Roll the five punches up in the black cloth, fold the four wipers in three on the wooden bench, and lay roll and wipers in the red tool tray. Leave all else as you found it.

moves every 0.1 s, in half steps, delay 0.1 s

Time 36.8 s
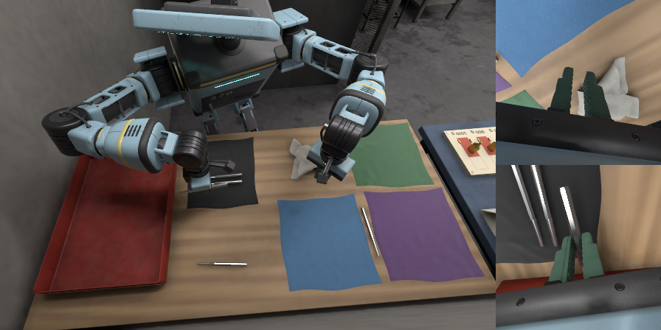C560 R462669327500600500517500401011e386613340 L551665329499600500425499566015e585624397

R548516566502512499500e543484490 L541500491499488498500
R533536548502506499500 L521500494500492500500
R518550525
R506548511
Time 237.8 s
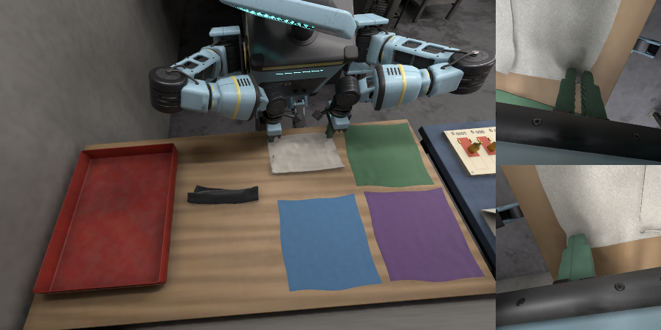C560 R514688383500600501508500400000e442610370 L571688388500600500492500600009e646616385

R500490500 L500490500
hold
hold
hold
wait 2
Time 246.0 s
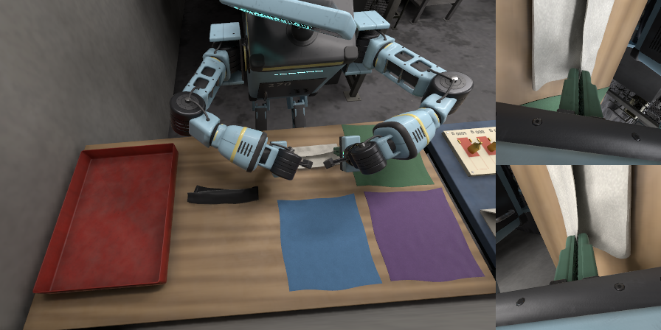C560 R516682363495577564506564424003e452626362 L573683367495577564494436577003e637628376

hold
R500500500
hold
R500500500500500500539 L500500500500500500539
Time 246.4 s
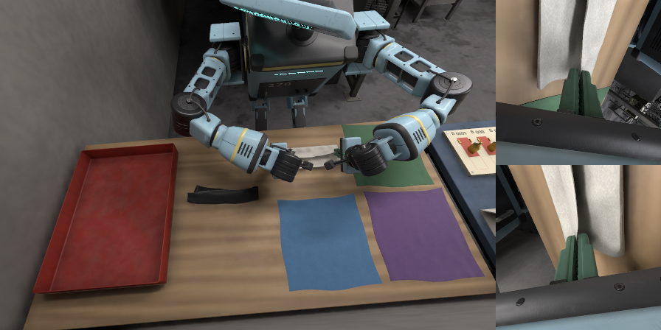C560 R516682362495577564506564424003e452626362 L573683365495577564494436577003e637628376

hold
R500498500 L500498500
R499496498497500499500 L499496498497500499500
R499496498496500500500 L499494498496500500500
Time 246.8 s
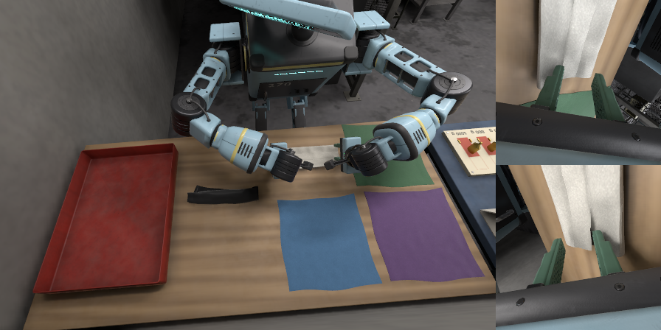C560 R516682362495577564506564423041e452626362 L573683365495577564494436577042e637628376

R500496500496500500500 L500496500496500500500
L502498499
L500498500498500501500
hold
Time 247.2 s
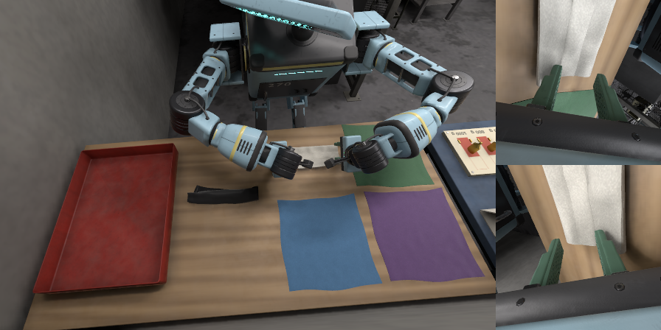C560 R516682362495578562506562422042e452625363 L573682365495579562494438578042e637627376

L500500500
hold
R500500500498500501500
R500498500494500500500 L500500500496500500500
R502498499487500499500 L500500500487500499500
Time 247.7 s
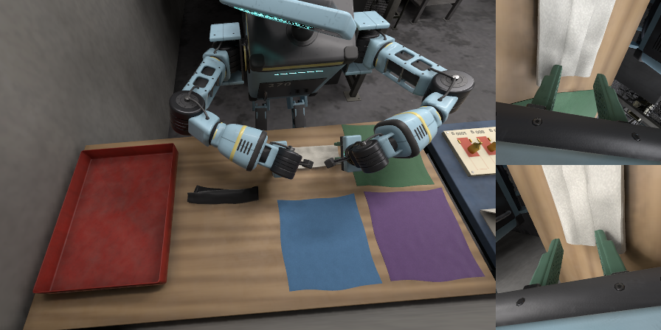C560 R516682362495579561506561421042e452625363 L573682365495579561494439579042e637627377

R502498499480500497500 L500498500478500498500
R500498500473500497500 L498496501474500499500
R500498500470500498500 L498496501471500498500
R501498502470500498500 L498498501470500498500
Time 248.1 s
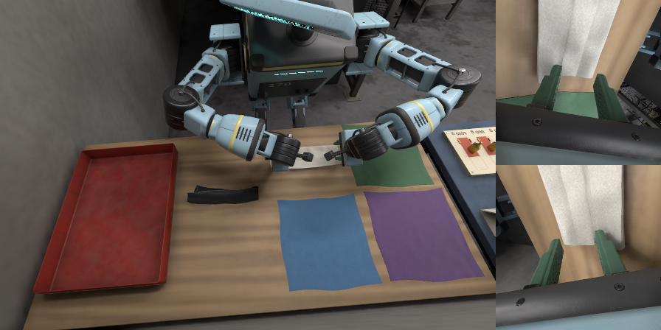C560 R516681362496588547507547412042e449621364 L573682365496588547493453588042e640624379

R501498502469500497500e482466515 L498500501470500498500
R501502504471500496500 L499502503470500498500
R500504506471500498500 L500504504470500498500
R500506506471500498500 L498506505471500498500
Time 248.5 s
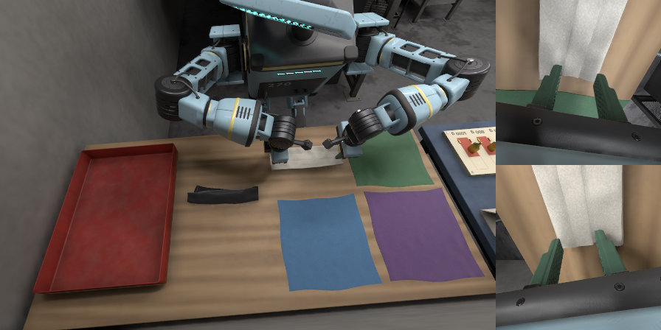C560 R516681362498597525508525404042e445615367 L573682366498597525493475597042e644619382

R502504506471500498500 L498506505473500497500
R500504506476500498500 L500504504475500496500e505482509
R500502504480500499500 L500502504480500499500
R501502504487500499500 L499502503485500499500
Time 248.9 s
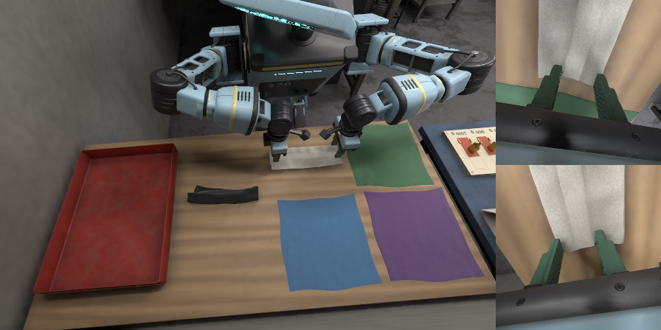C560 R516682364500600505508505400042e443611369 L572683367500600505493495600042e646616384

R501502502493500498500
hold
hold
hold
R502500495501500502534 L499500496500500500534
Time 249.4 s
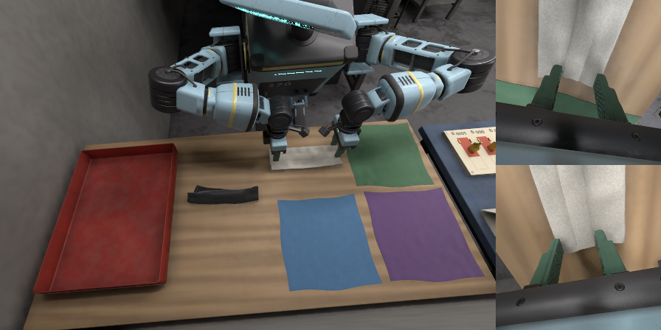C560 R516683364501600500508500400042e442610370 L572683367500600500493500600042e646614385

R502502489 L497500491
R503502484 L496502484
R503502480 L495504481
R505504479 L494504479
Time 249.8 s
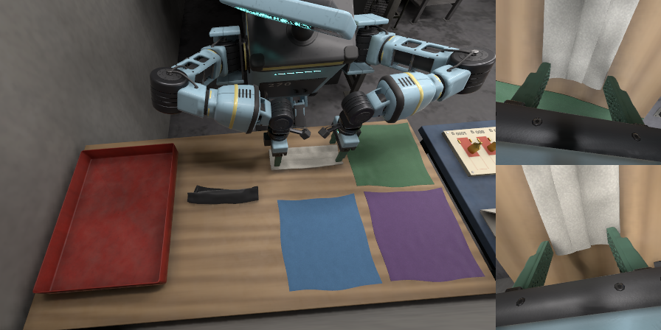C560 R517683362500600501508501400075e443610369 L572683365500600500493500600075e645615384

R506508481 L495508481
R505514485 L497514486
R503518490 L497518492e494502496
R500516496 L499514496
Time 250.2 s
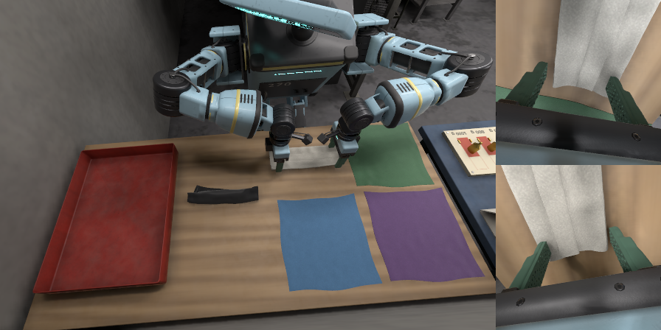C560 R518685358500600501508501400076e445612368 L571685361500600500493500600076e643616382

R501510497 L499508498
R502504499 L500506500
hold
hold
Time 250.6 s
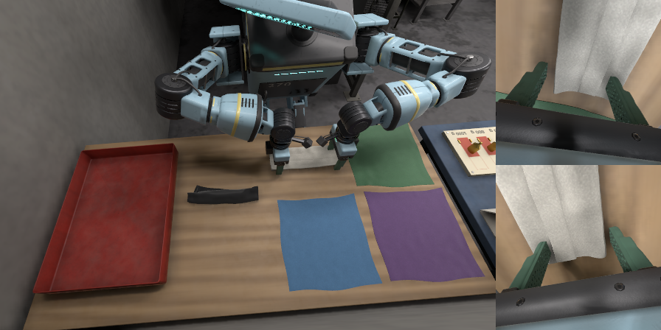C560 R518687357500600501508501400076e445613368 L570688361500600500493500600076e643617382

hold
R499500498 L501500497
R500500496e503492501 L500500496
R500500494 L500500494
R501500491 L501500491
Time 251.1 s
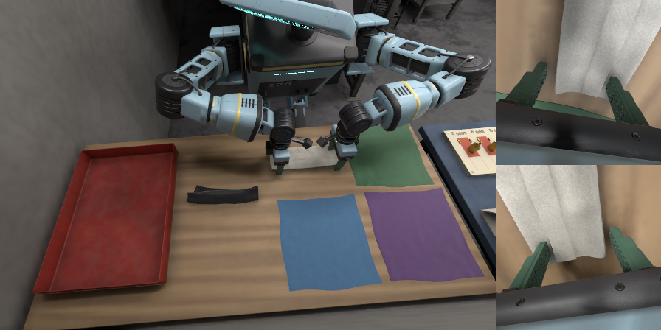C560 R518687356500600501508501400076e445613368 L570688360500600500493500600076e643617382

R501500491 L501500491
R501498491 L501498491
R500496494 L499496492
R500496494 L500494494
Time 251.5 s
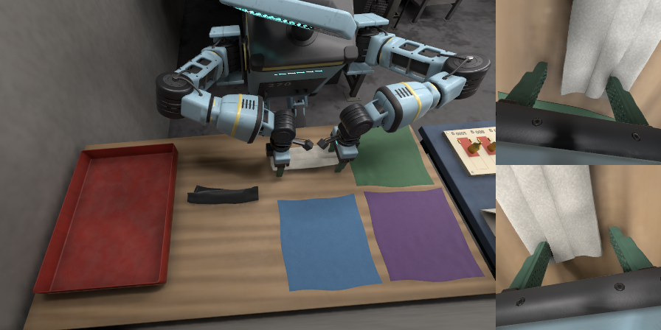C560 R518687355500600501508501400076e446613367 L571687358500600500492500600076e642617381

R502494493 L500494494
R502494493 L502494493
R502494493 L502494493
R500494494 L500494494
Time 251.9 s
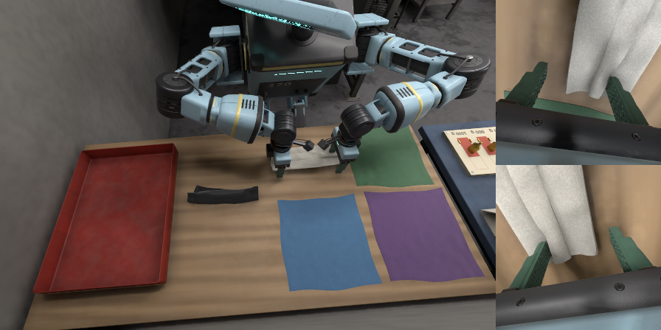C560 R519686353500600501508501400076e446612367 L571686357500600500493500600076e642617381

R500496494 L500496494
R500496494 L500496494
R500496496
L499498498
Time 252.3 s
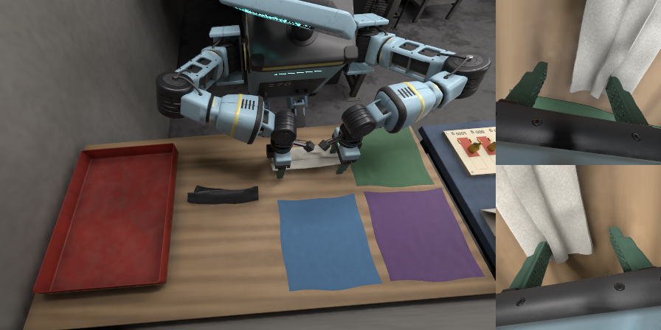C560 R519685352500600501508501400076e446612368 L571685355500600500492500600076e642616381

L499498498
hold
R499500498
hold
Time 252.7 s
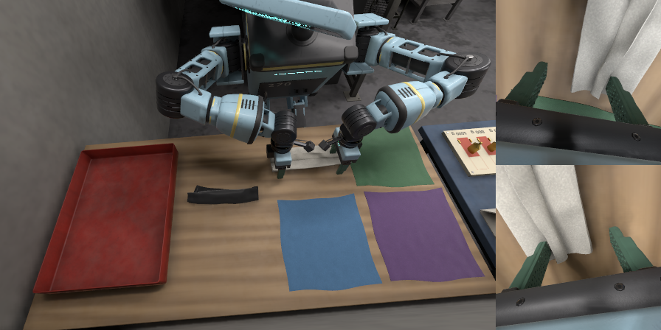C560 R519684352500600501508501400076e446612368 L571685355500600500493500600076e642616381

R500500500
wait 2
R501498497 L501498497
R500496496 L500496496
R500494494 L500496494
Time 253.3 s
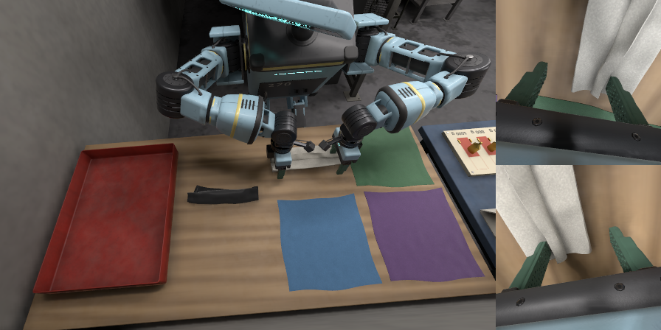C560 R519684351500600501508501400076e446612367 L571685355500600500493500600076e642616381

R500494494 L502494493
R501494491 L502494493
R501496491 L501494491
R501496491 L501496491
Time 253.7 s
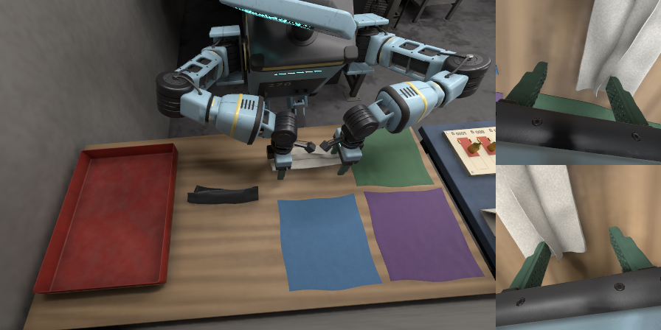C560 R519683350500600501508501400076e446612368 L571683353500600500493500600076e642616381

R501498491 L501498491
R501500491498500501500 L500500489
R501500491 L499500492
R501500491 L499500492
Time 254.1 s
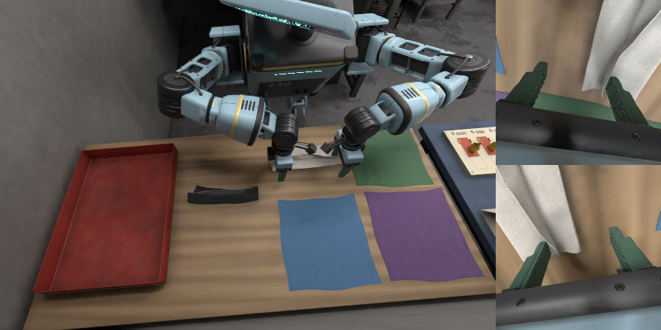C560 R519683348500600500508500400076e447612367 L571683351500600500493500600076e641616381

R499500492 L502500493
R500500494 L502500495
L500500496
hold
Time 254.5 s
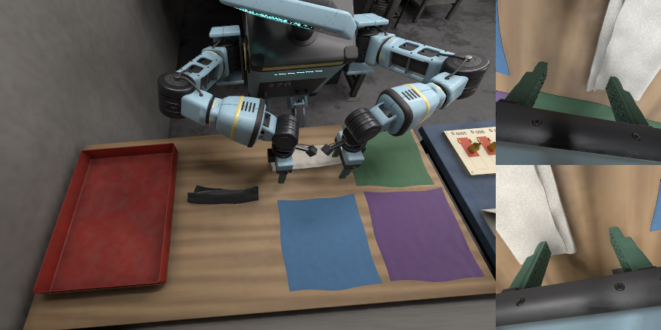C560 R519682346500600500508500400076e447612367 L571683350500600500493500600076e641616381

hold
R500496487500500500460 L502496489500500500460
R499492473500500500460 L506492476500500500460
R498488460500500500463 L510486462500500500460
